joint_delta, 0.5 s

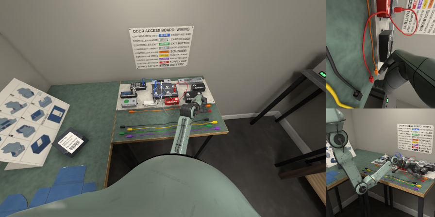R joints 3 9 110 -25 -62 -43, 667 -143 894, 26 -77 -58, 94 34 -2, 12, tips 20 35 149, 21 78 150, 8 53 90, -13 49 79. Torso joints 596. Base. Head 14 53. Camera 102 17 1568, 58 14 -80, 23 -97 0

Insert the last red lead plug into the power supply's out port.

R528496457511556495489t500508498i502490498m500500495r500500496 B500500500 E499500
